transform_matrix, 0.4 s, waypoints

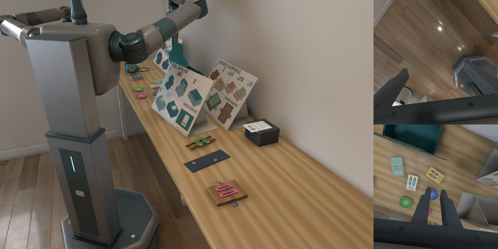R 695 -214 347, 0 0 -100, -63 -78 0, 21. L 540 460 254, 0 0 -100, 0 -100 0, 128. Base. Camera -999 -792 665, 85 25 -46, 28 -96 0
right matrix: 0.778 -0.628 -0.001 0.695 -0.628 -0.778 0.001 -0.214 -0.002 0.000 -1.000 0.347; gripper: 0.021
left matrix: 1.000 0.000 -0.003 0.540 0.000 -1.000 -0.003 0.460 -0.003 0.003 -1.000 0.254; gripper: 0.128
base: 0.000 0.000 0.000

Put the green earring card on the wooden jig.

right matrix: 0.778 -0.628 0.000 0.694 -0.628 -0.778 0.001 -0.214 -0.001 -0.001 -1.000 0.347
left matrix: 1.000 0.000 -0.001 0.539 0.000 -1.000 -0.001 0.460 -0.001 0.001 -1.000 0.255
base: 0.057 0.035 0.097
